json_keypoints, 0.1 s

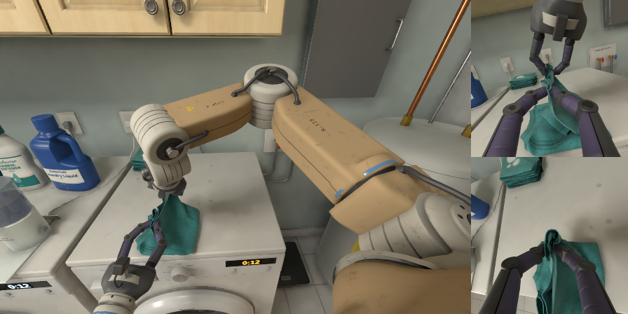R 525 -213 125, 61 -15 -78, -63 -69 -36, 0, tips 0 -7 147, 0 9 148. L 446 -133 113, 68 -73 7, -71 -68 -17, 0, tips 0 8 147, 0 -9 148. Base. Head -45 31. Camera 89 -64 499, 60 -60 -52, -70 -71 0
{"right": {"points": [451.5, -195.2, 217.9, 531.3, -206.3, 128.4, 518.6, -220.1, 121.1], "thumb": [0.0, -7.5, 147.3], "index": [0.0, 9.2, 148.5]}, "left": {"points": [364.2, -45.4, 104.6, 438.6, -139.9, 110.9, 452.8, -126.3, 114.2], "thumb": [0.0, 7.6, 147.0], "index": [0.0, -8.7, 147.8]}, "base": [0.0, 0.0, 0.000], "head": [-0.780, 0.549]}

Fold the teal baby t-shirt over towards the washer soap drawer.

{"right": {"points": [451.9, -195.2, 217.3, 531.8, -206.4, 127.8, 519.2, -220.1, 120.5], "thumb": [0.0, 15.8, 134.6], "index": [0.0, -24.9, 128.4]}, "left": {"points": [364.5, -45.4, 104.2, 438.9, -139.9, 110.5, 453.2, -126.3, 113.7], "thumb": [0.0, -14.8, 134.5], "index": [0.0, 23.4, 128.8]}, "base": [0.2, 0.1, 0.000]}
